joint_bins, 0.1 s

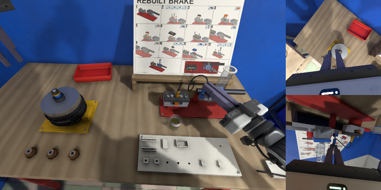R joints -22 52 -2 126 -165 1 30, 496 -236 141, 89 46 0, -46 89 0, 7. L joints 146 53 -125 103 -73 95 -95, 453 344 286, 18 19 -97, 71 -70 0, 17. Torso joints 333. Base. Head 0 48. Camera 149 0 481, 67 0 -74, 0 -100 0

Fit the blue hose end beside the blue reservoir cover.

128 127 127 127 128 127 127 1 128 128 128 128 128 128 128 33 128 128 128 128 128 128
